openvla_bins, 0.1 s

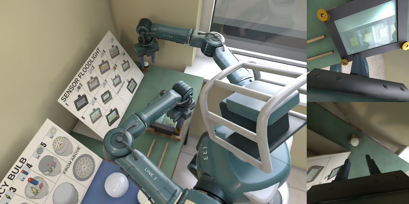R -27 -203 1178, 6 58 81, 92 -35 18, 45. L 114 81 1000, 5 57 82, 77 -54 33, 0. Base. Camera 1721, -5 -57 -82

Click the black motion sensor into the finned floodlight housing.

124 124 138 127 118 114 105 128 128 128 128 128 128 1 128 128 128
